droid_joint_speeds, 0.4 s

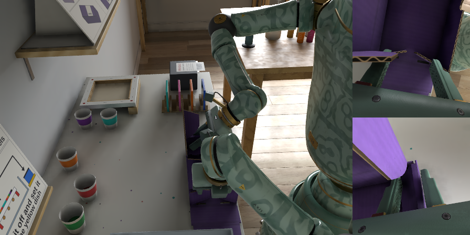R joints 91 17 -116 117 53 -104 148, 496 -41 841, 76 3 -65, 2 -100 -2, 30. L joints 40 29 -25 111 113 -135 6, 457 158 861, 0 -39 -92, -100 0 0, 60. Torso joints 272. Base. Camera 537 652 1456, 1 -80 -60, -100 2 -4

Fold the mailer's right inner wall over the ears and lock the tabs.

[-0.01, 0.04, -0.02, 0.01, -0.05, 0.03, -0.01, 0.85, 0.00, 0.00, 0.00, 0.00, 0.00, 0.00, 0.00, 0.44, 0.000, 0.000, 0.000, 0.000]
